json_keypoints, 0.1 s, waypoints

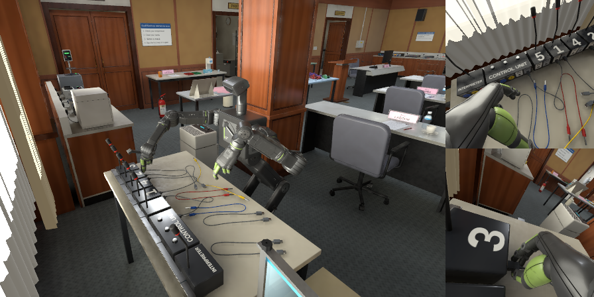R 572 -308 844, 14 -10 -98, -34 -94 5, 9, tips 13 32 125, 25 55 126, 6 57 125, -10 42 56, -22 41 51. L 379 345 1078, -33 -36 -87, -93 -1 36, 96, tips 15 12 123, 23 -106 124, 6 -106 125, -10 -40 66, -21 -39 60. Base. Camera 978 1203 1642, -51 -76 -40, -83 56 0
{"right": {"points": [555.5, -296.5, 962.0, 577.2, -295.0, 843.1, 567.6, -322.0, 844.5], "thumb": [13.5, 32.2, 124.8], "index": [25.4, 55.3, 126.5], "middle": [5.9, 56.6, 125.4], "ring": [-10.1, 42.5, 56.0], "little": [-21.7, 41.4, 50.9]}, "left": {"points": [418.6, 387.8, 1183.0, 325.1, 344.0, 1098.8, 433.5, 345.4, 1057.5], "thumb": [15.1, 12.3, 123.0], "index": [23.2, -105.6, 124.3], "middle": [6.0, -106.2, 125.3], "ring": [-9.7, -40.3, 66.2], "little": [-21.5, -38.5, 59.9]}, "base": [0.0, 0.0, 0.000]}

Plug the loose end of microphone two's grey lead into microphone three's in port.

{"right": {"points": [556.8, -296.8, 961.9, 577.1, -299.6, 843.2, 570.4, -318.4, 844.2], "thumb": [18.8, 64.8, 110.8], "index": [19.9, 37.7, 118.5], "middle": [4.9, 42.1, 117.4], "ring": [-10.3, 42.8, 55.7], "little": [-20.9, 40.5, 51.6]}, "left": {"points": [419.1, 388.0, 1182.7, 325.7, 343.5, 1098.7, 434.0, 345.3, 1057.3], "thumb": [15.1, 12.0, 123.1], "index": [22.6, -105.7, 124.2], "middle": [5.5, -106.2, 125.3], "ring": [-9.7, -40.3, 66.1], "little": [-21.3, -38.5, 59.8]}, "base": [0.1, 0.0, 0.000]}
